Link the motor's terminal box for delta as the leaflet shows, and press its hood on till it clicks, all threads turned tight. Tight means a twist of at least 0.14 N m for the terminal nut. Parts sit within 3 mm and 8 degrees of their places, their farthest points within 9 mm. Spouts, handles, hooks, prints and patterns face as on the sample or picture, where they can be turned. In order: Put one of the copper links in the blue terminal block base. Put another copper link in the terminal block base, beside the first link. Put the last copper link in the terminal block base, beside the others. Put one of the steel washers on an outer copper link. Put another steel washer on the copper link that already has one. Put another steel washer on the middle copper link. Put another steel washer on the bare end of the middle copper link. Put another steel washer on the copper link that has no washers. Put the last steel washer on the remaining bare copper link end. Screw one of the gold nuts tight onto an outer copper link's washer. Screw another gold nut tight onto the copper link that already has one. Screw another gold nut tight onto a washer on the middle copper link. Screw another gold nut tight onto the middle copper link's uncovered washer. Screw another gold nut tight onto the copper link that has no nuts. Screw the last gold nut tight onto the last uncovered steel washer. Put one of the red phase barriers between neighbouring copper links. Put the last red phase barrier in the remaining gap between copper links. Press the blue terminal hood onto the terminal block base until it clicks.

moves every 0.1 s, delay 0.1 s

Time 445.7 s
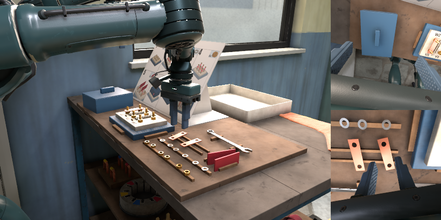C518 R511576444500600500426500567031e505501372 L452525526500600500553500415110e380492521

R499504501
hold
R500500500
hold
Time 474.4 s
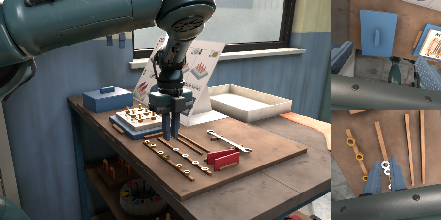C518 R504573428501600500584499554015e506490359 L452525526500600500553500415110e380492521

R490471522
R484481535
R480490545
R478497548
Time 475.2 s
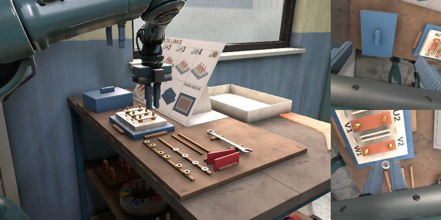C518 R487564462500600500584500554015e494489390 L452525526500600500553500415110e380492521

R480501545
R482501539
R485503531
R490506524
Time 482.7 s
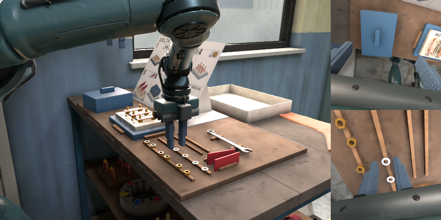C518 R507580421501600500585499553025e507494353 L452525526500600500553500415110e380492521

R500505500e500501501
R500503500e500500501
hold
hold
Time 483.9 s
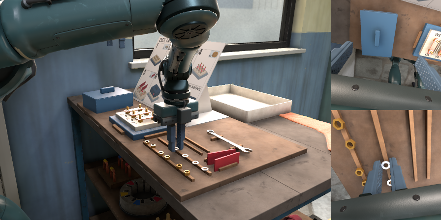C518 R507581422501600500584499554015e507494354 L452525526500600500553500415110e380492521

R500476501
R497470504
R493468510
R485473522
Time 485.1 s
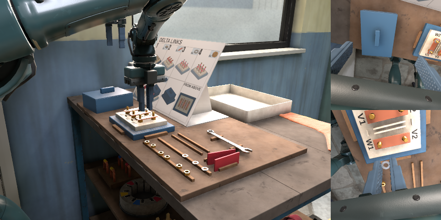C518 R482564455500600500584500554015e496487385 L452525526500600500553500415110e380492521

R478502530501500500500
R484505522
R489508515
R495508508
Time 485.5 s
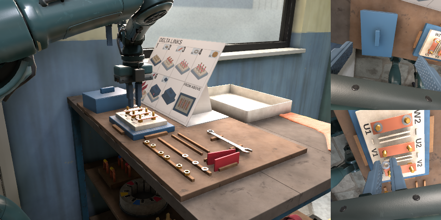C518 R474566465500600500584500554015e491490395 L452525526500600500553500415110e380492521

R499507502
hold
hold
R500500500
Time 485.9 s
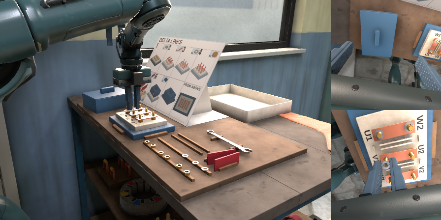C518 R474568466500600500584500554015e490491396 L452525526500600500553500415110e380492521

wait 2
R500502501
R500503501
R500505501
R500506500
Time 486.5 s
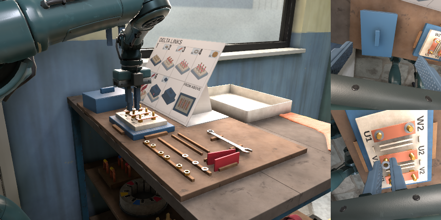C518 R474569466500600500584500554015e490492396 L452525526500600500553500415110e380492521

R500506500
R500506500
R500506500
R500506499
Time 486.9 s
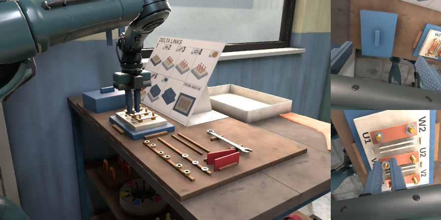C518 R474572466500600500584500554015e490493397 L452525526500600500553500415110e380492521

R500504499
hold
hold
R500502500500500500510
R500502500500500500507
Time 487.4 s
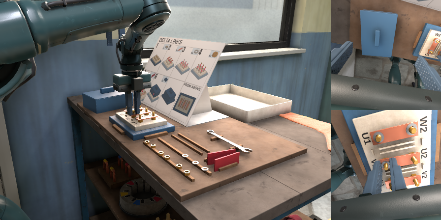C518 R474572466500600501584499554016e490493397 L452525526500600500553500415110e380492521

hold
hold
R499500499
R499495499
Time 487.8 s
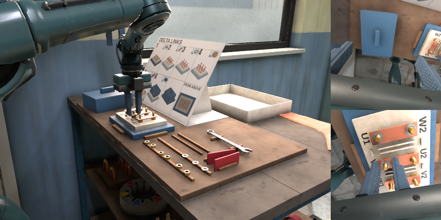C518 R474572466501600501584499554022e490493397 L452525526500600500553500415110e380492521

R501489498499500500504
R504483495
R509482487
R518487475
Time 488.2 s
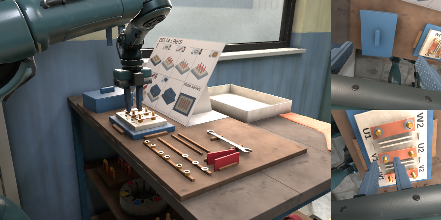C518 R476566464501600500584499554026e492490393 L452525526500600500553500415110e380492521

R526495464
R530500458e520493459
R531502456e518494457
R531503456e515495456
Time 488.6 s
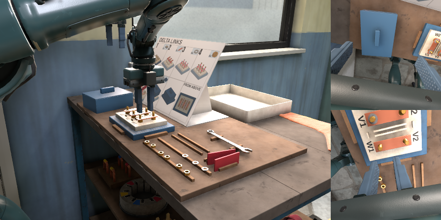C518 R488565447501600500584499554026e500487377 L452525526500600500553500415110e380492521

R531503456
R531503455
R531504455
R531505456
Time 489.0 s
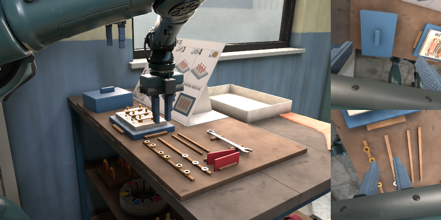C518 R500567431501600500584499554026e504486363 L452525526500600500553500415110e380492521

R529506459
R525510465e501505469
R518515474e500505479
R510520486
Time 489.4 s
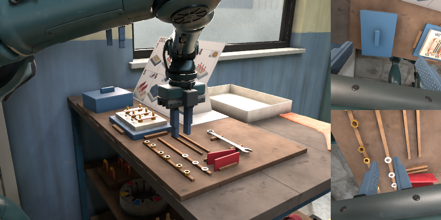C518 R512571414501600500584499554026e506489344 L452525526500600500553500415110e380492521

R504521495
R501516499
R500510500
hold
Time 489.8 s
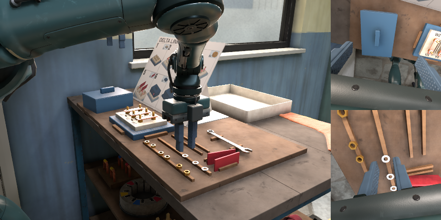C518 R513578413501600500584499554026e507492344 L452525526500600500553500415110e380492521

hold
hold
R499503500500501501500
R499506500
R500509500
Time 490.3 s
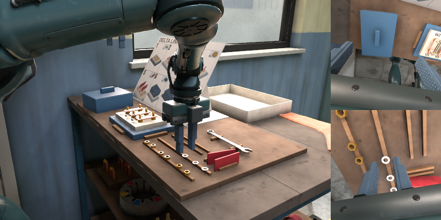C518 R513578413500600500585500553026e507493344 L452525526500600500553500415110e380492521

R500509500
R500507500
R500505500
hold
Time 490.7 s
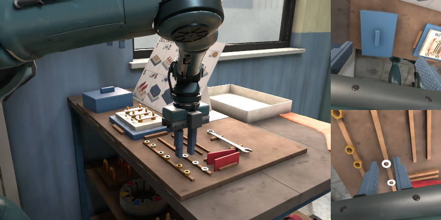C518 R513582413500600500585500553026e507495345 L452525526500600500553500415110e380492521

hold
hold
R500500500500500500486
hold
hold
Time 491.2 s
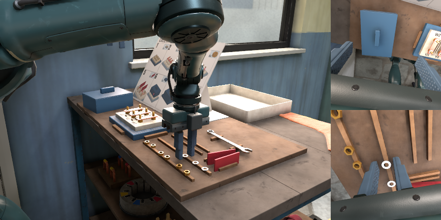C518 R513582413500600500585500553020e507495345 L452525526500600500553500415110e380492521

hold
R500498500
R500494500500500500496
R500485500
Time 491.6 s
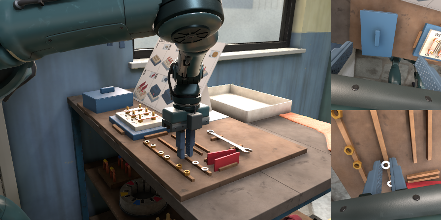C518 R513581413500600500585500553015e507495345 L452525526500600500553500415110e380492521

R500474500
R498466505
R494465514
R488472527e497483522
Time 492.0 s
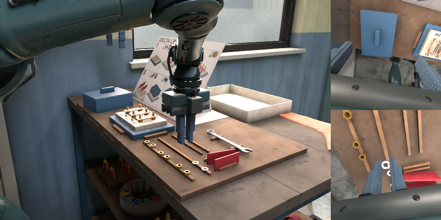C518 R512571414500600500585500553015e506491343 L452525526500600500553500415110e380492521

R482482541
R478492548
R476498551
R476500551
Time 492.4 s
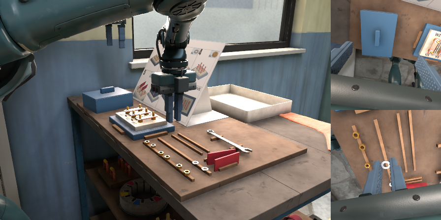C518 R503564433500600499585500553015e504486362 L452525526500600500553500415110e380492521

R476500552
R476500551e485504548
R476500551e481504548
R478501549
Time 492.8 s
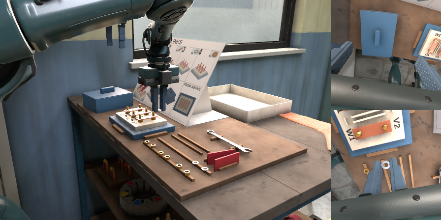C518 R492564455500600499585501553015e498488383 L452525526500600500553500415110e380492521

R480501543501500499500
R484503535
R488505527
R492508517
